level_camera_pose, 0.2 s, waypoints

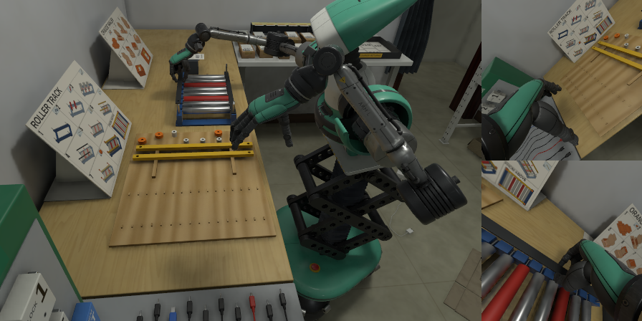R -237 603 1313, 0 100 0, -99 0 -11, 7, tips 15 32 124, 15 62 125, 7 45 63, -10 42 56, -22 42 51. L 65 408 591, 0 100 0, 100 0 -5, 96, tips 15 12 123, 21 -106 124, 4 -106 125, -13 -107 122, -28 -104 102. Base. Camera 710, 3 62 78, 100 -4 0
R441651578500600500401500489007t500500500i500500500m500500500r500500500l500500500 L516602398500600500600500495096t500500500i500500500m500500500r500500500l500500500 B500500500

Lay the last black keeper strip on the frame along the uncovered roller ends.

R441652578500600500401500489000t501512497i502488496m500499501
